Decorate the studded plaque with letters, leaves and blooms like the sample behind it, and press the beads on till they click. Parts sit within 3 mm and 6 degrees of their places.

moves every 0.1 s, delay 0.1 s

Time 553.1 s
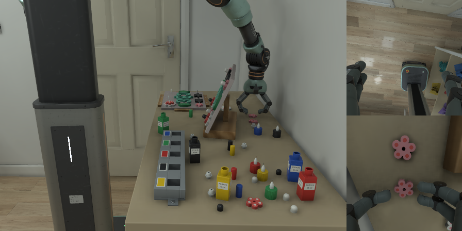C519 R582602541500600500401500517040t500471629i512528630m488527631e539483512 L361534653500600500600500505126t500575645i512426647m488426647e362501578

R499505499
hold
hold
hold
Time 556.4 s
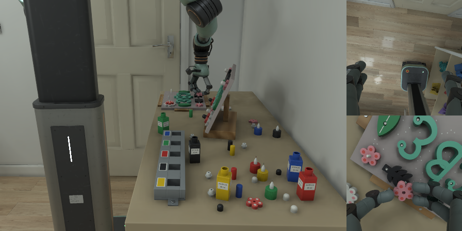C519 R529594592500600500444500583027t500476630i512520630m488520631e527500520 L361534653500600500600500505126t500575645i512426647m488426647e362501578

R436497513500540500500
R441498511500535500500
R450499508500525500500
R460501506500515500500
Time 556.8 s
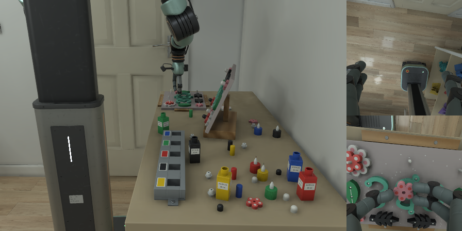C519 R501594598500600500497500600027t500476630i512520630m488520631e504514521 L361534653500600500600500505126t500575645i512426647m488426647e362501578

R477504502500506500500
R489506500
R496504499
hold
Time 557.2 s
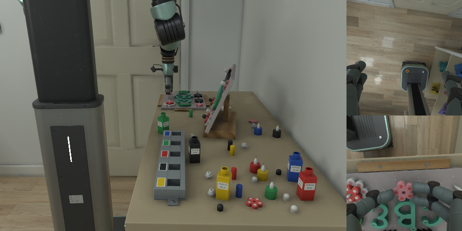C519 R494596599500600500503500600027t500476630i512520630m488520631e497517522 L361534653500600500600500505126t500575645i512426647m488426647e362501578

hold
R500499499
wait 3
R501500499
hold
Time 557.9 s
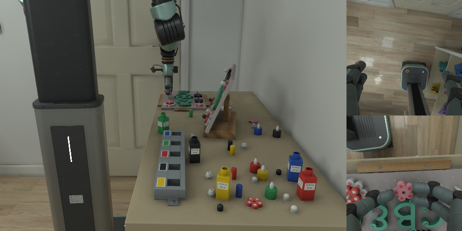C519 R494596599500600500503500600027t500476630i512520630m488520631e497517522 L361534653500600500600500505126t500575645i512426647m488426647e362501578

hold
hold
R499500500499500499500
R499501500498500498500
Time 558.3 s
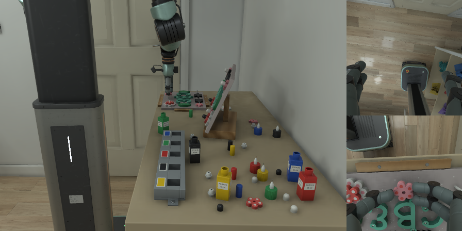C519 R495596599500600500503500600027t500476630i512520630m488520631e497517522 L361534653500600500600500505126t500575645i512426647m488426647e362501578

R499502500
R499502499
R499502500
R499502499
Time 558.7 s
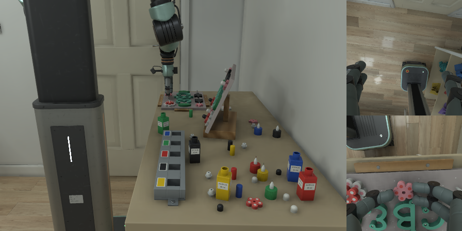C519 R494597599502600498503502600027t500476630i512520630m488520631e496517523 L361534653500600500600500505126t500575645i512426647m488426647e362501578

hold
hold
hold
R500505499
R500510499
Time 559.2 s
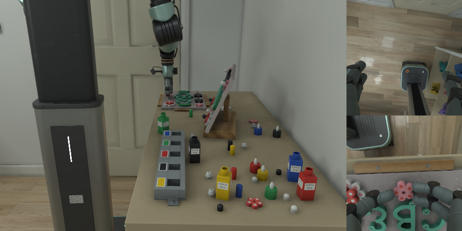C519 R494598599502600498503502600027t500476630i512520630m488520631e495517524 L361534653500600500600500505126t500575645i512426647m488426647e362501578

R500509499t500507496i500496499
R500503500500499500500
hold
R499499499500500500500
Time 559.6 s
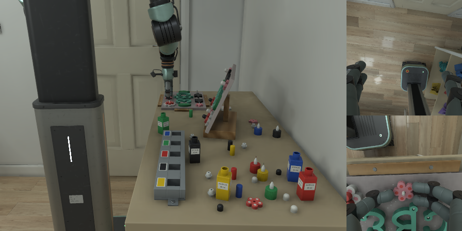C519 R494601599502600498502502600027t500476630i512520631m488520631e494518525 L361534653500600500600500505126t500575645i512426647m488426647e362501578

hold
hold
hold
Rt500504498i500497499m500497499
R500498500t500501500i500499500m500499500
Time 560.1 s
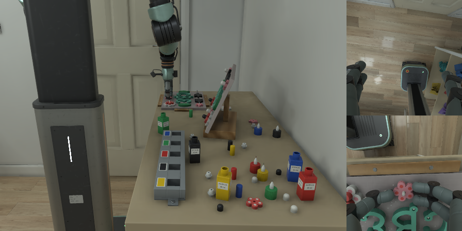C519 R494601599502600498502502600027t500476629i512520631m488520631e494518525 L361534653500600500600500505126t500575645i512426647m488426647e362501578

Rt500499500i500501500m500501500
Rt500497500i500503500m500503500
Rt500496500i500505500m500505500
Rt500496500i500506500m500506500
